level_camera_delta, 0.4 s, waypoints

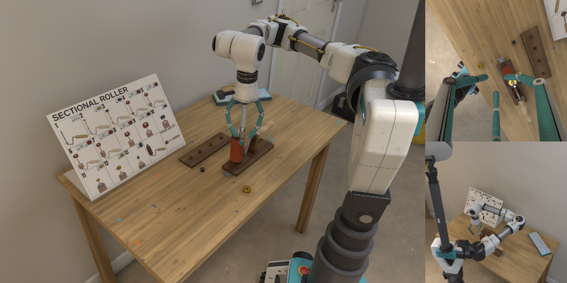R 101 602 841, 0 100 0, 14 0 99, 44, tips 0 -28 199, 24 14 199, -25 14 199. Base. Camera 1555, 0 59 80, 100 -1 0

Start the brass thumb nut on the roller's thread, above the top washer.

R511560455500445501499t500500500i500500500m500500500 B500500500
